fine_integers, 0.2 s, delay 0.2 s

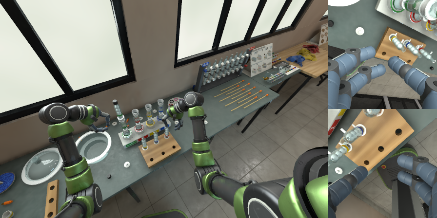R 558 -143 1040, -2 13 -99, -35 -93 -11, 39, tips 0 -28 145, 12 28 147, -12 27 147. L 554 206 1126, 9 -24 -97, 64 -73 24, 9, tips 0 16 145, 12 -17 147, -12 -2 144. Base. Camera 113 -14 1691, 66 -12 -74, -18 -98 0
55753,-14327,103955,-29689,5400,638,3855,0,-2817,14537,1151,2760,14697,-1152,2737,14678,55412,20588,112575,27058,9956,31,895,0,1622,14526,1152,-1747,14707,-1152,-220,14390,0,0,0

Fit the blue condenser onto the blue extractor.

60359,-5112,98476,-31698,4034,118,3862,0,-2887,14563,1151,2741,14698,-1151,2718,14679,47131,32322,111672,25681,12041,975,877,0,1634,14443,1152,-1757,14703,-1151,-259,14405,-2,10,1
